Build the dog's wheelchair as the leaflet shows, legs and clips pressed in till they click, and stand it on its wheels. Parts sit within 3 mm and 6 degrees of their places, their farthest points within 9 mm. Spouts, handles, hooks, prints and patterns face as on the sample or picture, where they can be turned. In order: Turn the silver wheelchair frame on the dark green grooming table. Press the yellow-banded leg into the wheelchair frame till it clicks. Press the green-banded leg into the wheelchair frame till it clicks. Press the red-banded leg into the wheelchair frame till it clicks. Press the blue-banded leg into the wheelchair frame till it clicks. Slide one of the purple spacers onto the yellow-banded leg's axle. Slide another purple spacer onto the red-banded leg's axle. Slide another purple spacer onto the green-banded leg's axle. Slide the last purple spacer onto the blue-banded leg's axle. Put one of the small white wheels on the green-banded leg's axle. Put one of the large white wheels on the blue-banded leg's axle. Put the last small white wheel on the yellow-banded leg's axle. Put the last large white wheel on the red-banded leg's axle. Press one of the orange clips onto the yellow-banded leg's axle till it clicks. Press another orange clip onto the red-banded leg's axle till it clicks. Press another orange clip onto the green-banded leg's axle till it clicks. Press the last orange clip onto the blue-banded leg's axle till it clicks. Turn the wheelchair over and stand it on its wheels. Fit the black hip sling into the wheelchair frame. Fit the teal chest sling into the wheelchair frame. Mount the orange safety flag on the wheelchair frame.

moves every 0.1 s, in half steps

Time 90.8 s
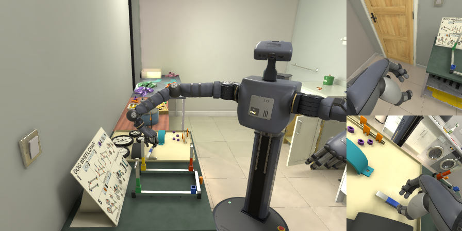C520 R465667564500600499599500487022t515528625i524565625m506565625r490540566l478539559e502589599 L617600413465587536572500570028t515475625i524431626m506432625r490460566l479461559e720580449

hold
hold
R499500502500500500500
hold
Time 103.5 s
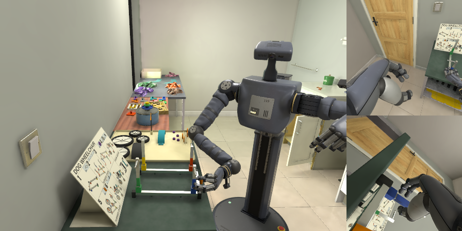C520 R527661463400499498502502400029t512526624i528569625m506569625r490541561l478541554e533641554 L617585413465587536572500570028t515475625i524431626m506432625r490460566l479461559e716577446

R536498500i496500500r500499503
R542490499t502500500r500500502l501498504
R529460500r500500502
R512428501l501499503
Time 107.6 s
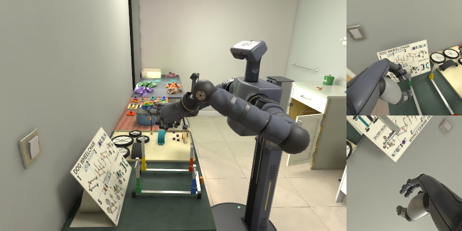C520 R470601548427499568432502427028t515525624i524569625m506568625r490540566l479539559e519622607 L494585454500587550600500500028t515475625i524431626m506432625r490460566l479461559e588577408

B500500432
B500500437
B500500445
B500500456
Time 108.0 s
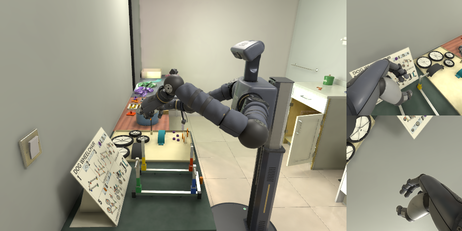C520 R473601576442499581419502442028t515525624i524569625m506568625r490540566l479539559e532622625 L478585479510587549598500480028t515475625i524431626m506432625r490460566l479461559e561577416

B500500469
L502500497 B500500483
R501500496 L502500494
hold
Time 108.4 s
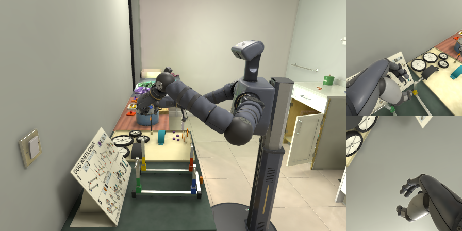C520 R475601585447499585415502447028t515525624i524569625m506568625r490540566l479539559e537622629 L474585488513587548597500474028t515475625i524431626m506432625r490460566l479461559e553577420

hold
hold
L501500503
hold
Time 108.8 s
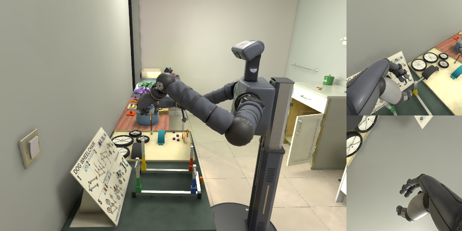C520 R475601584447499585415502447028t515525624i524569625m506568625r490540566l479539559e537622629 L474585487513587548597500475028t515475625i524431626m506432625r490460566l479461559e554577419

hold
hold
R502504504502496497500t501501500i500499500m500499500
R502512511506490495500t501508498i499496499m500496498r500500499l500500499
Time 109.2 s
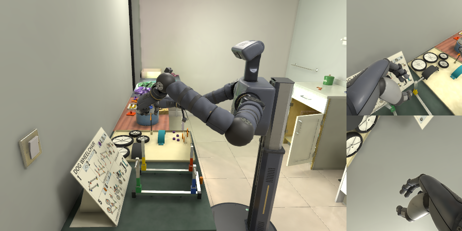C520 R475601584446498584416503446028t515525624i524568625m506568625r490540566l479539559e537622630 L474585487513587548597500475028t515475625i524431626m506432625r490460566l479461559e554577419

R503522521510482492500t500503500i500498500m500498500r500500501l500500501
R505528528513476487500t501509498i499495499m500496499r500500498l500500499
R507532532516472484500t500499500i500500501m500500501r500500501l500500501
R506534533516472484500t500496501i500502500m500502500
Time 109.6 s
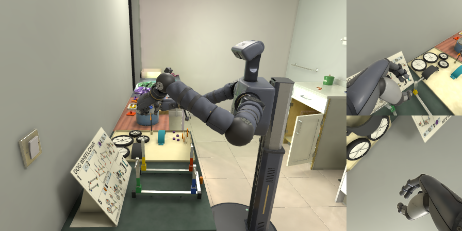C520 R476607589432496573427516433017t516533623i523564625m506564624r490540565l479539559e544622643 L474585487513587548597500475028t515475625i524431626m506432625r490460566l479461559e554577419

R505536535515472486500t499494502m500503501
R505538535515470486500
R506538538516470484500
R506538541514470483500
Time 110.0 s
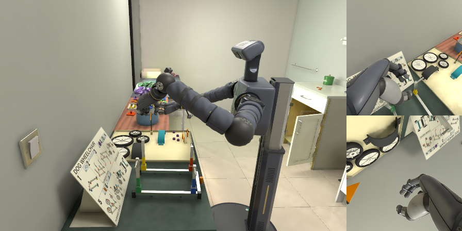C520 R476615596417497556447532422026t515526625i524567625m506567625r490540566l478539560e556619661 L474585487513587548597500475028t515475625i524431626m506432625r490460566l479461559e554577419

R505540542514470483500
R504542544514472483500
R505542542514472480500
R507542543515472479500
